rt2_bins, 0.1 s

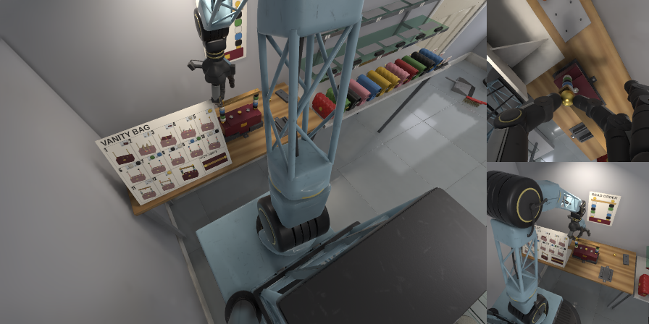R 599 -62 232, 0 0 -100, 79 -62 0, 17, tips 0 -22 175, 30 96 176, 0 18 178, -30 95 176. Camera -1 170 799, 44 -25 -86, -49 -87 0

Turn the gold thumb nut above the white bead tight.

0 128 128 128 128 128 140 226 128 126 128 128 128 128 128 130 129 128 128 128
